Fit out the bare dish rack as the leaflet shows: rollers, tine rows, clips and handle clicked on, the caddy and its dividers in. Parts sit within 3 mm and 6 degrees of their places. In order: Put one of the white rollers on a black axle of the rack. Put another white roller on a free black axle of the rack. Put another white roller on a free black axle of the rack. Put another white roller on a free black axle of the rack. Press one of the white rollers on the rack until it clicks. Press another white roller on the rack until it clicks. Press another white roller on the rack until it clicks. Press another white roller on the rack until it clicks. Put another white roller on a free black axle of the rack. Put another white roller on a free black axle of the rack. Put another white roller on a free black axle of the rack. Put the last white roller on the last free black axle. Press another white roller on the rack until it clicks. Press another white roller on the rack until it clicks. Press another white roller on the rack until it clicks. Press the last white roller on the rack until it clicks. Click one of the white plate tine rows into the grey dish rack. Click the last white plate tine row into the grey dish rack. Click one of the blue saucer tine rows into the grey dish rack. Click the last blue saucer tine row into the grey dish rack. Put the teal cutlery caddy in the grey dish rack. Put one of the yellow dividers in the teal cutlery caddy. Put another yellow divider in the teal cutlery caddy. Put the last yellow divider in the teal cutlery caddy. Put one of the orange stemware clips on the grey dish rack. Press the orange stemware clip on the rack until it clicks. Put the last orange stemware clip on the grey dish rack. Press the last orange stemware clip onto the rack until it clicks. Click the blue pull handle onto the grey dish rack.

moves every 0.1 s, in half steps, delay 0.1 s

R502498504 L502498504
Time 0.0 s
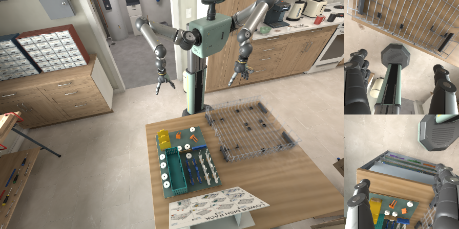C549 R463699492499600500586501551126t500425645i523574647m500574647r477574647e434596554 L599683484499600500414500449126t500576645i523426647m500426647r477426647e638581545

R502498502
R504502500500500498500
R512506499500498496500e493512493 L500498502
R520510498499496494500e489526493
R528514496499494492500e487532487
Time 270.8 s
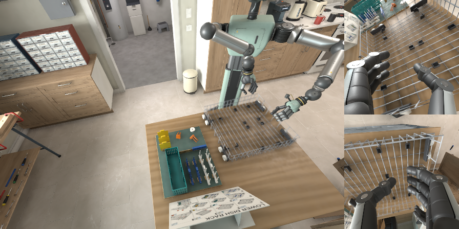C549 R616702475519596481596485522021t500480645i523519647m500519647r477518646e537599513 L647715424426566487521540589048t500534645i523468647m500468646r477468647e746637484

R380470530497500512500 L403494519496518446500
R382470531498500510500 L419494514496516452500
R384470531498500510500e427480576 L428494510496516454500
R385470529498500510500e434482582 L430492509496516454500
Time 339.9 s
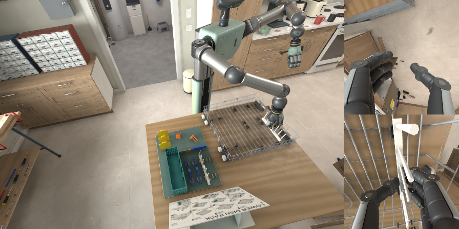C549 R653735413516598491596486526005t500489643i523507646m500512647r477504646e573638438 L707680513516596476512522597036t500527645i523474646m500474646r477474647e710609601

R492522498
R492526498499502498500
R496518499
R497510495
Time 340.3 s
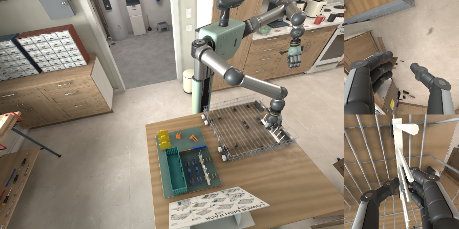C549 R652740412518598490596485525005t500489643i523507646m500512647r477504646e572641438 L707680513516596476512522597036t500527645i523474646m500474646r477474647e710609601

R501504490498498499500
R500504492494498498500
R499506498490500497500
R496508499490502497500t500531481m500471483
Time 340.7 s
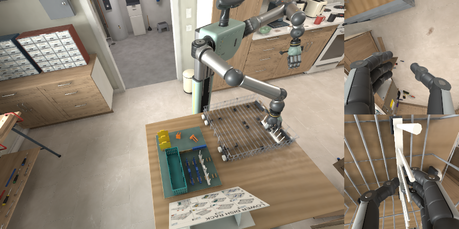C549 R652742411518597487595486526005t500489643i523507646m500512647r477504646e572642438 L707680513516596476512522597036t500527645i523474646m500474646r477474647e710609601

R496510501494500498500
R496506501497500497500
hold
hold
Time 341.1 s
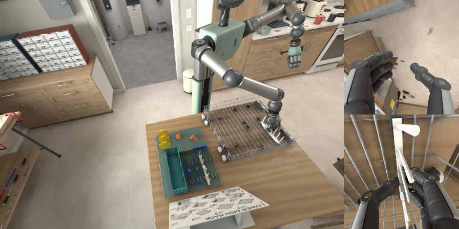C549 R652743411520597484595485526005t500489643i523507646m500512647r477504646e571643438 L707680513516596476512522597036t500527645i523474646m500474646r477474647e710609601

hold
R498506499
R498514499498500501500
R496520501
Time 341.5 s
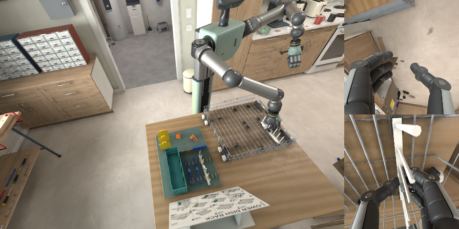C549 R652744411520597483595485526005t500489643i523506646m500512647r477504646e571643438 L707680513516596476512522597036t500527645i523474646m500474646r477474647e710609601

R496524501
R496524499
Rt500534477i500481490m500476489r500481489
R496514499
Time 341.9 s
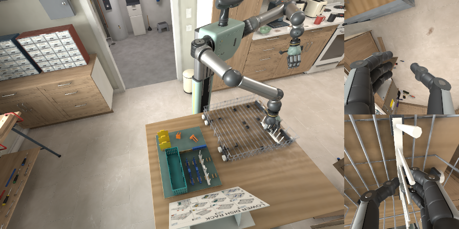C549 R652744411520596482595486526004t500490643i523506646m500512647r477504646e572644438 L707680513516596476512522597036t500527645i523474646m500474646r477474647e710609600

R496504499
R498496499
R498490499
R498488499
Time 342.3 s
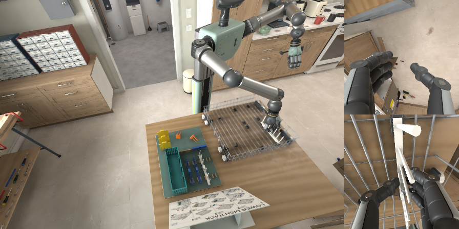C549 R652744411519597483595486527005t500490643i523507646m500512647r477504646e572643438 L707680513516596476512522597036t500527645i523474646m500474646r477474647e710609600

hold
hold
R498496501t500518490i500490495m500487495r500490495
R498500501t500501500i500499500m500499500r500500501
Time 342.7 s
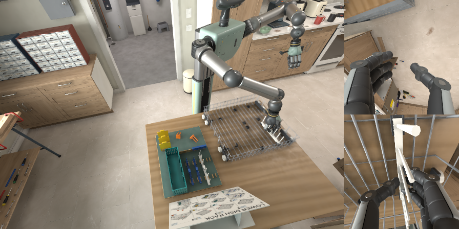C549 R652744411519597483595486526005t500489643i523507646m500512647r477504646e571643438 L707680513516596476512522597036t500527645i523474646m500474646r477474647e710609601

Rt500499500i500501500m500501500r500501500
hold
Rt500500499i500501499m500501499r500500499
R496498501r500501499
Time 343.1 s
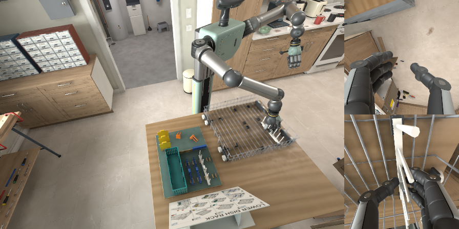C549 R652744411519597483595486526010t500487644i523509646m500514648r477506646e571643438 L707680513516596476512522597036t500527645i523474646m500474646r477474647e710609601

R495482503t500496500i500505500m500505500r500505500
R496462501t500490501i500512500m500507500r500513500e503474497
R496440501t500488501m500505499r500514500
R497426503t500493501i500507500r500509500
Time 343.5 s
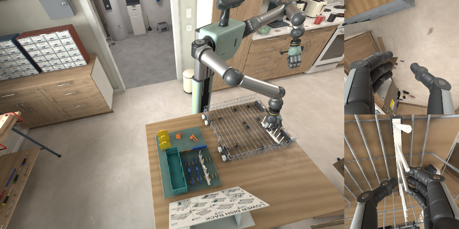C549 R652736411519597483595486527022t500479644i523518646m500519647r477516646e570638437 L707680513516596476512522597036t500527645i523474646m500474646r477474647e710609601

R498414501t500498501
R496414501
R496422501t500502500
R497440503
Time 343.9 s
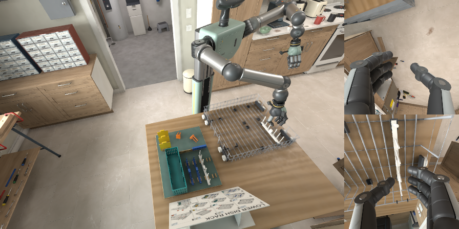C549 R652718411519597483595486527025t500477645i523520646m500520646r477520646e567629435 L707680513516596476512522597036t500527645i523474646m500474646r477474647e710609601

R498466501t500501500
hold
hold
hold
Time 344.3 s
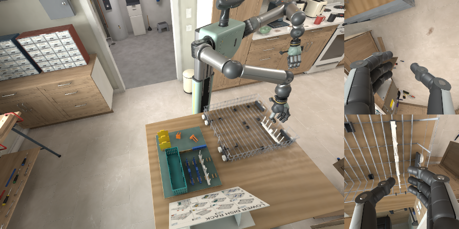C549 R652714411519597483595486527024t500478645i523520646m500520646r477520646e567626436 L707680513516596476512522597036t500527645i523474646m500474646r477474647e710609601

R470502488499500502500
R441502474e463496484
R416504459501502504500i500499500e444494478
R399506452501502504500e433498478
